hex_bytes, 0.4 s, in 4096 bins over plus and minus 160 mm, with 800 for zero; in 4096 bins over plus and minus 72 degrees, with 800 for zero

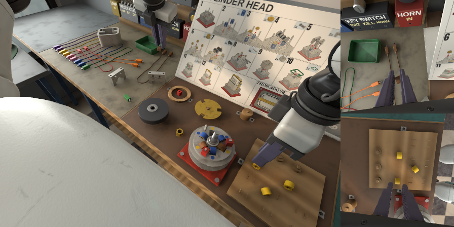R 215 341 154, 0 100 0, -71 0 -70, 24. L -37 295 600, 5 92 39, 85 16 -50, 14. Base. Camera 1253, 0 77 64, 100 0 0

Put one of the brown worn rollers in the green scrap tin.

8068007FA800800800D07A4E41CB208408997FCE92800800800
